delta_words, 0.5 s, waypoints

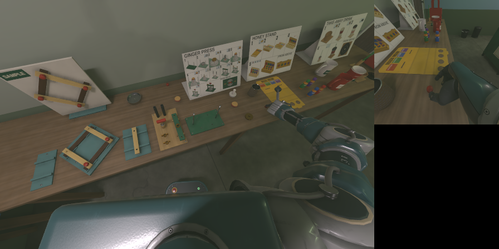R 560 680 503, -3 82 58, 100 -1 7, 21, tips 15 22 124, 16 72 125, 6 43 74, -10 40 66, -22 39 59. Base. Head -4 62. Camera 727, 0 88 47, 100 0 0

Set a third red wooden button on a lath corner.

R left 1 down 32 away 17 tipaway 0t500500500i500500500m500500500r500500500l500500499 B500500500
